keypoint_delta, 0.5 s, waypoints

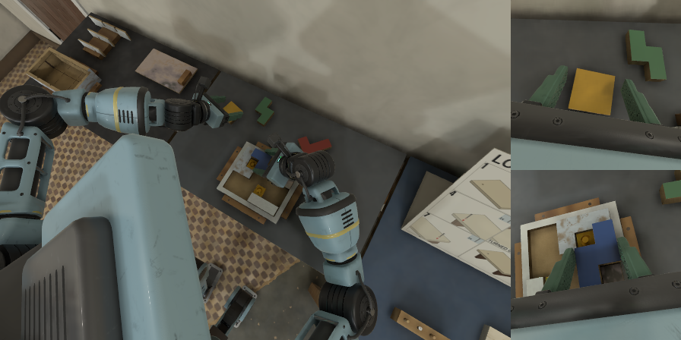R -49 693 246, -59 73 36, 52 0 85, 58. L -156 708 446, 52 69 50, 69 1 -72, 75. Base. Camera 746, -10 95 30, 99 10 0

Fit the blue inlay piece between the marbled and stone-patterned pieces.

R501513500504499507494499492 L500513500 B500500500
